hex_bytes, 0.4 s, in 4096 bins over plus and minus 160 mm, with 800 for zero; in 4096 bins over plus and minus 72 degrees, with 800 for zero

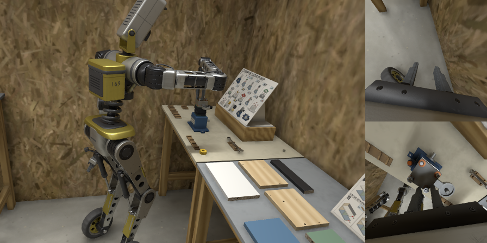R 153 447 1559, 0 100 0, 91 0 -42, 22. L -513 1028 1587, -44 89 13, 21 -4 98, 40. Base. Camera 1448, 4 36 93, 99 -11 0

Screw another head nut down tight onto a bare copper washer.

8008008008007FFA0FFFF800800800800800800A38800800800
